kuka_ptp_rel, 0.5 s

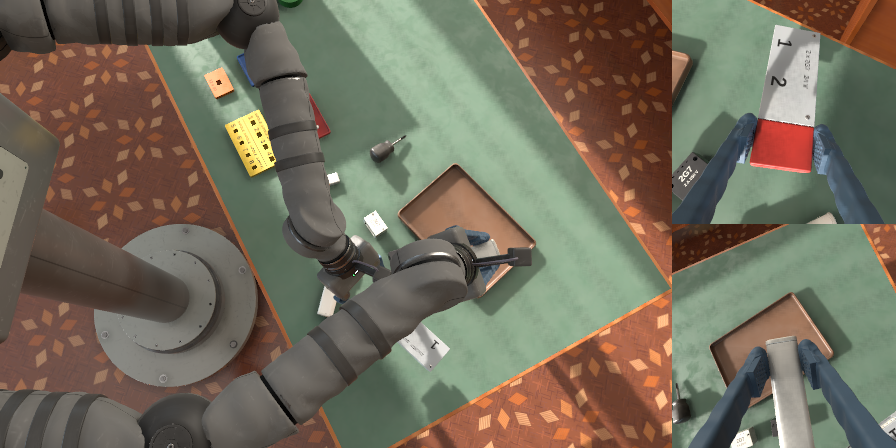R joints 85 3 -93 47 -114 57 9, 779 71 225, 47 34 -81, 43 -89 -13, 30. L joints 72 23 -101 90 -154 50 40, 638 -23 90, 54 -38 -75, -59 -80 -2, 54. Camera 566 -124 1055, -4 25 -97, 99 11 -1

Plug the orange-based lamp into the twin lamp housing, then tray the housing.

R: PTP_REL {A1 -0.14, A2 -0.63, A3 -0.64, A4 -0.74, A5 -0.58, A6 -0.35, A7 -0.70}
R: GRIP(19.8)
L: PTP_REL {A1 13.86, A2 9.81, A3 -4.97, A4 6.83, A5 32.50, A6 -5.62, A7 -33.60}
L: GRIP(44.1)
